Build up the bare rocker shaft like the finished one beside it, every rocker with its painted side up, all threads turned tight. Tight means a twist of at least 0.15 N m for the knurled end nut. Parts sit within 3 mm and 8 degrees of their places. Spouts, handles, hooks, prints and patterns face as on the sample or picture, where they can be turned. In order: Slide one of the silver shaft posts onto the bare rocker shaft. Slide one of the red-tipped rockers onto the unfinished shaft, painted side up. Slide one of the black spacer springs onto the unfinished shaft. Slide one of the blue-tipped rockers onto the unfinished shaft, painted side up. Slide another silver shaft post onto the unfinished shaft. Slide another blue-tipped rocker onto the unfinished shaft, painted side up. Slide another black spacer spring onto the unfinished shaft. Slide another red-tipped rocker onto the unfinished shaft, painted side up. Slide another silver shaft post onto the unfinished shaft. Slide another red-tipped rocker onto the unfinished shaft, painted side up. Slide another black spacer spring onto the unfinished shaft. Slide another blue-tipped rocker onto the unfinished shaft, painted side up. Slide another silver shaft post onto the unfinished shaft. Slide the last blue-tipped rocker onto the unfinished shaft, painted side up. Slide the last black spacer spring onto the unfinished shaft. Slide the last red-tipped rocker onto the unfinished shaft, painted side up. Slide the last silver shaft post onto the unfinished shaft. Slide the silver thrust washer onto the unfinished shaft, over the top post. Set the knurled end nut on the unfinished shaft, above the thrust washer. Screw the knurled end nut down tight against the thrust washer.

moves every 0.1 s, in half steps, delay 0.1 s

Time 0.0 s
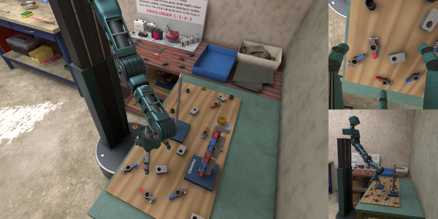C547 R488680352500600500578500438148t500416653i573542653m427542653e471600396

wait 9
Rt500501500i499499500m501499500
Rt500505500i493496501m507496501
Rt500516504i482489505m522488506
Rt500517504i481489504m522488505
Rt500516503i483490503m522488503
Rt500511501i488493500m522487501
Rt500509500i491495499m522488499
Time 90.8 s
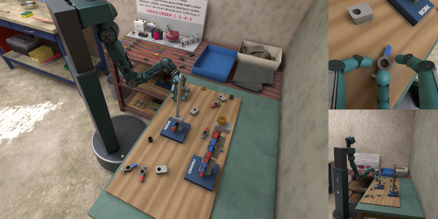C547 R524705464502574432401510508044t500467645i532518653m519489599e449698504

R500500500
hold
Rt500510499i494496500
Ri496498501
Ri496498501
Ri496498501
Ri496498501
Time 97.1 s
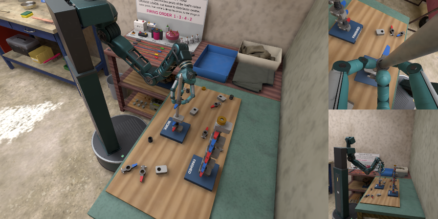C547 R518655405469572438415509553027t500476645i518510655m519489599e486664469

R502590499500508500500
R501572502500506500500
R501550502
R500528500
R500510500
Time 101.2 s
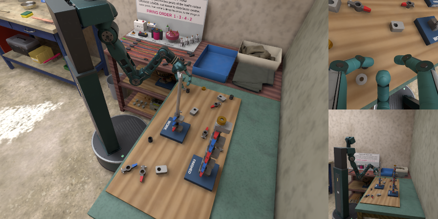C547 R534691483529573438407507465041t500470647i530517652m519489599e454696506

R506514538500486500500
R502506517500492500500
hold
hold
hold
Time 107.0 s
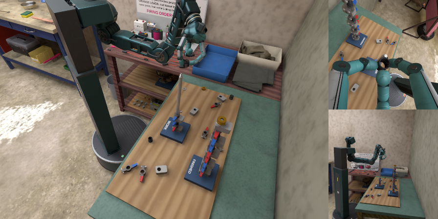C547 R521603409473574438412506546024t500479642i516509653m519489599e501624466

R460512448
R474514471
R487510488
hold
hold
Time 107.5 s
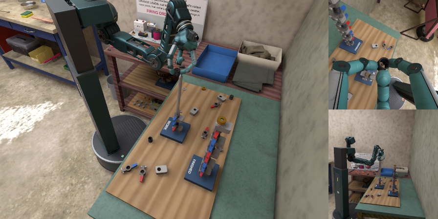C547 R513606399473574438411507546024t500479642i516509653m519489599e494627456

hold
hold
R509500513499500498500
R519502524
R523504528497500499500
R520510526496500500500
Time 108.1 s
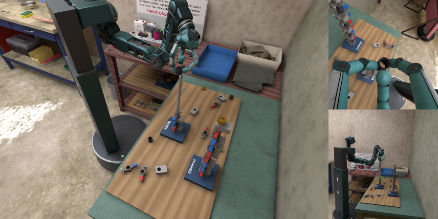C547 R516606402474574438411508546024t500479642i516509653m519489599e496627458

R513520516
R505528506
R500532500
R500538500
R500554500
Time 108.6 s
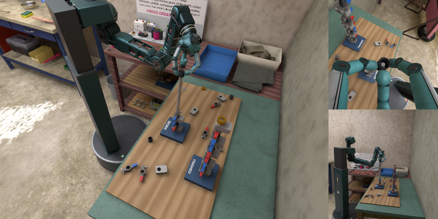C547 R518613405474572436411509546023t500480642i516509653m519489599e497633462

R501574502
R501592502
R501604502
R501610502
R501610502
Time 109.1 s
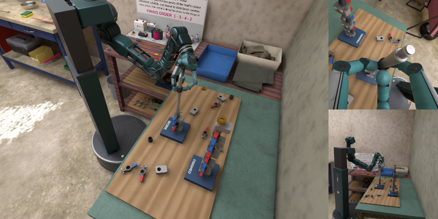C547 R518636405474573436411508546023t500480642i516509653m519489599e492652465

R501610502
R501608502
R501594502
R501578502
R501552502
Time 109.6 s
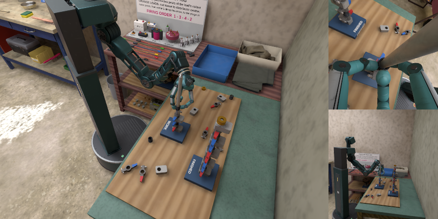C547 R518664405474573436412508546024t500480642i516509653m519489599e481672471

R501530502
R501514502
hold
hold
hold
Rt500491503i504502499
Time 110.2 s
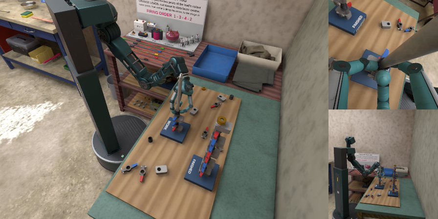C547 R518670405474573436411508546024t500480642i516509653m519489599e477676473

hold
Rt500491502
Rt500496501i504502499
Rt500500501i504503499
Ri505503500
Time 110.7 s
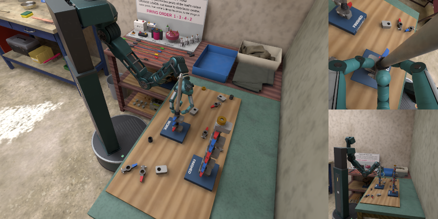C547 R518670405474573436411508546033t500470644i520512652m519489599e477676473

Rt500501500i506504501
Ri507504501
hold
hold
R497496515500498500500t500498502
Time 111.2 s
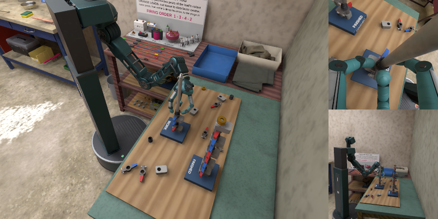C547 R518670405474573436411508546039t500471645i529517652m519489599e477676473

R491492531500494500500
R469492549500486500500t500499502
R445496555499482498500
R421504526500480500500
R409512488502480499500
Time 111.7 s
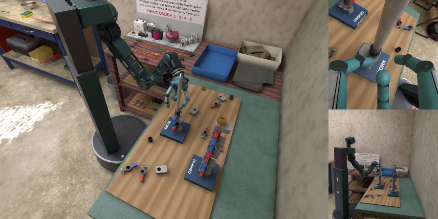C547 R512668415480572434408509537041t500470647i530517653m519489599e473681478

R411522453502480499500
R420526431500478500500
R432528418500480500500
R440530412500482500500
R447532408502484499500
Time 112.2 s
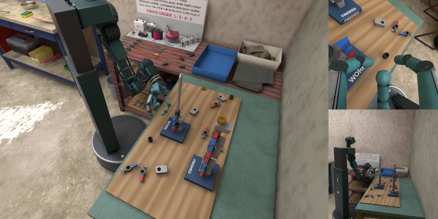C547 R491674402494573431402510519041t500470647i530517653m519489599e453690471

R455534406502486499500
R462536403500488500500
R466538403500490500500
R471540403500494500500
R475540403499496498500
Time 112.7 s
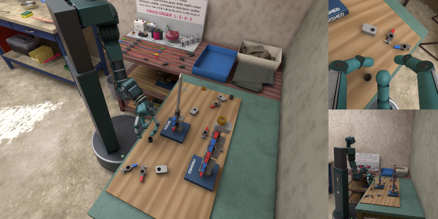C547 R478684377503574432401509506041t500470647i530517653m519489599e441688461

R481540404499496498500
R485538413
R492528435
R497518459
R500508482
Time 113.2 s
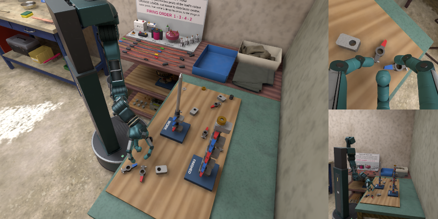C547 R473694353505574433401510504041t500470647i530517653m519489599e438681451

hold
hold
hold
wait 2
R503498501
hold
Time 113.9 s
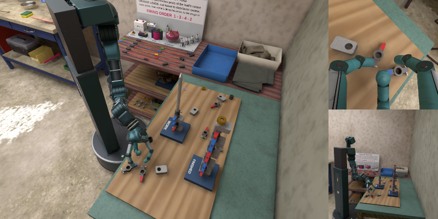C547 R473695351505573432401510504041t500470647i530517653m519489599e438681449

hold
hold
R504504494t500501499
R508512485
R515524477500498500500t500501499
R518534473t500501499
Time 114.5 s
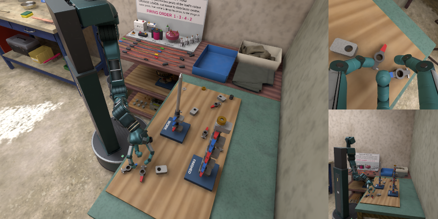C547 R474696349505573432401510504040t500471646i530517653m519489599e438680449

R513536478500498500500t500501499
R505532488
R500526496t500500499
R497522499
hold
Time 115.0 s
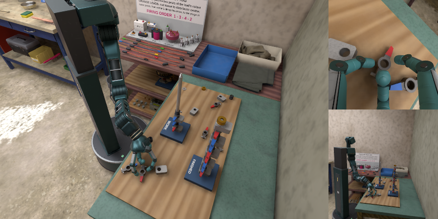C547 R477705344506573432401510503039t500472645i530517653m519489599e439678446

hold
R500500500
hold
Rt500505499i495497500
Ri496498501
Ri496498501
Rt500502500i496498501
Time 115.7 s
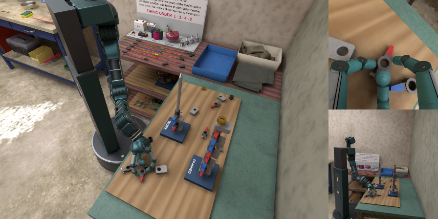C547 R476706344506573432401510502034t500476644i527515653m519489599e439678447

Ri496498501
Ri496498501
Ri496498501
Ri495497500
Ri494497499
Ri494496499
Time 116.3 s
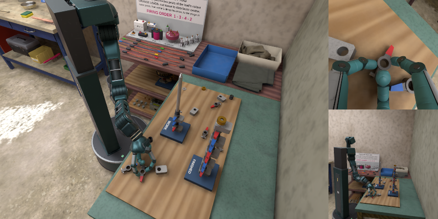C547 R476706344506573432401510502030t500477644i522512655m519489599e439678447

Rt500501499i493496499
Rt500501498
hold
hold
Rt500503498
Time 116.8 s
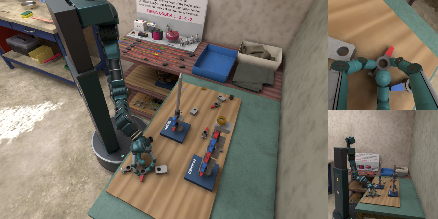C547 R477706344506573432401510502027t500476643i518510655m519489599e439678447

Rt500505497
hold
hold
R498486501
R502470504
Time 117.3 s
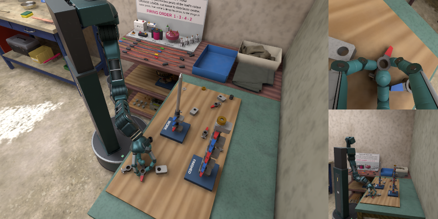C547 R477706344506573432401510502027t500477642i518511656m519489599e439678447

R510442511498502501500
R521418523
R528406533500504500500
R530402537500506500500
R532402537500506500500
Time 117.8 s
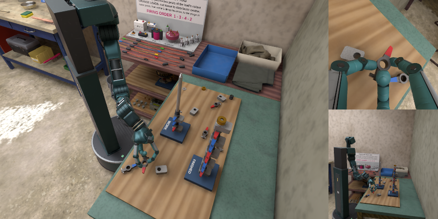C547 R480690349505573432401510504027t500478642i518511656m519489599e442677446

R533402539500506500500
R534402541502506499500
R532402542
R532402540500504500500
R532402540500506500500
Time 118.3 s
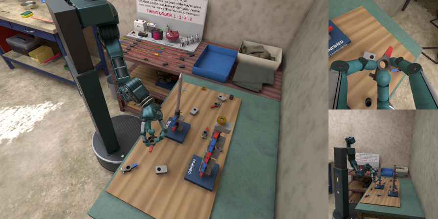C547 R489663360502573432401510509027t500478642i519511656m519489599e452669443

R532402540
R532402540501504502500
R530402541
R530404541500502500500
R532406542500504500500
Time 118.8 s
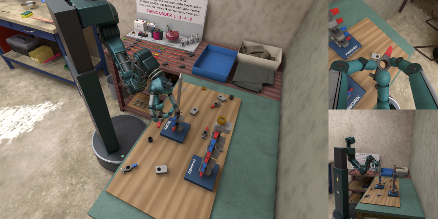C547 R498637370498574432401510513027t500478642i519511656m519489599e465654438

R535408547500506500500
R541410551500508500500
R546416555500510500500
R556430561500514500500
R566446568500518500500
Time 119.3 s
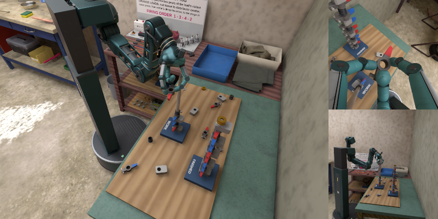C547 R508612383494574433402510519027t500478642i519511656m519489599e480634441

R573470568498524501500
R571492565498526501500
R553504547498522501500
R532508528499514498500
R514506511499506498500
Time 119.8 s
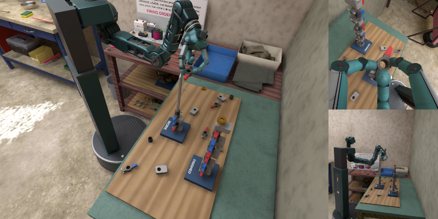C547 R525606399480573435408509538027t500478642i519511656m519489599e496625458

hold
hold
R498498501500500500500
R496498502
R488500506
